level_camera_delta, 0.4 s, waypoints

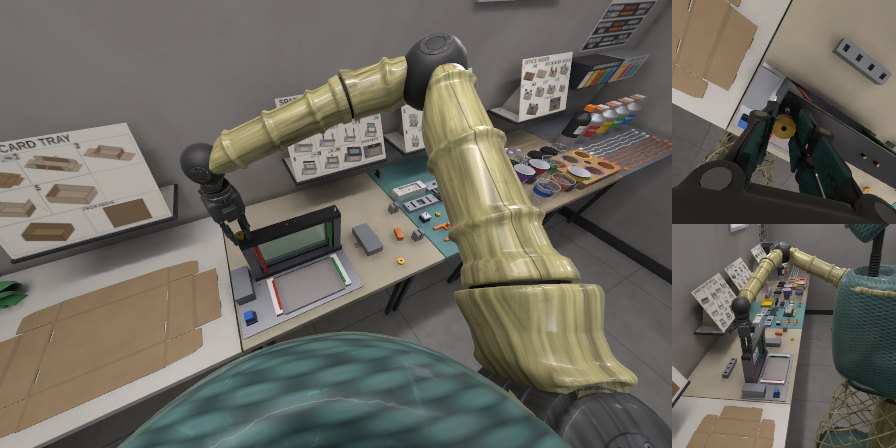R -283 503 414, 0 100 0, 77 1 64, 25. Base. Head -11 48. Camera 762, 0 75 67, 100 0 0

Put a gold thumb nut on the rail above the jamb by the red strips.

R496502505500500500491 B500500500
